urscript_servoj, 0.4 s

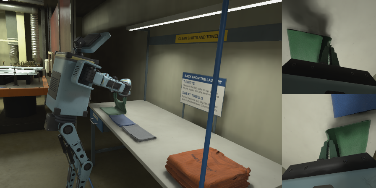R joints 82 3 -78 69 -117 88 160, 520 29 916, 9 5 -100, -99 13 -8, 6. L joints 83 41 -78 82 -108 82 -57, 550 272 915, 9 -1 -100, 99 -13 9, 6. Torso joints 496. Base. Camera -528 -1572 1404, 60 77 -20, 79 -61 6
servoj([1.4246, 0.0552, -1.3534, 1.1977, -2.0395, 1.5273, 2.7941]) # right
rq_move(242) # right
servoj([1.4410, 0.7140, -1.3650, 1.4299, -1.8773, 1.4332, -0.9953]) # left
rq_move(241) # left
set_torso([0.496])
set_base([0.000, 0.000, 0.0000])

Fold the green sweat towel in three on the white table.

servoj([1.4291, 0.0584, -1.3524, 1.2074, -2.0432, 1.5282, 2.7994]) # right
rq_move(239) # right
servoj([1.4463, 0.7171, -1.3621, 1.4357, -1.8778, 1.4353, -0.9930]) # left
rq_move(238) # left
set_base([0.000, 0.000, -0.0002])
